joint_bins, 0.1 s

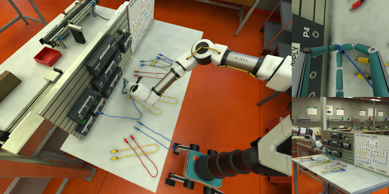R joints 78 26 -119 75 36 -68 -61, 783 -272 39, 56 -46 -69, -54 44 -72, 10, tips 0 -12 200, 10 3 197, -11 3 197. Torso joints 474. Base. Camera 480 235 899, 14 -47 -87, -95 -31 2

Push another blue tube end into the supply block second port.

132 136 126 142 119 136 122 0 128 127 128 128 128 128 128 128 128 128 128 128 128
